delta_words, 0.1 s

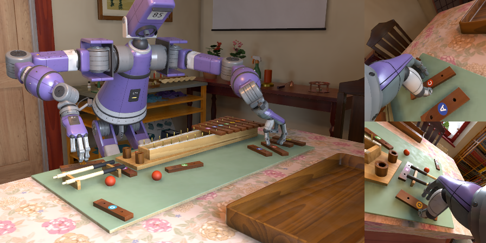R -338 397 1183, 1 100 0, 48 0 -88, 37, tips 15 21 124, 24 73 125, 6 73 125, -10 40 66. L 360 405 1385, 0 100 0, -95 0 -31, 36, tips 15 -22 124, 24 -73 125, 7 -72 125, -10 -40 66. Base. Camera 448, 0 23 97, 100 0 0

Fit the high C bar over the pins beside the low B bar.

R left 1 down 8 cw 1t500500500i500500500m500500500r500500500 L right 0 tipaway 0 close 1t500500500m500500500r500500500 B500500500
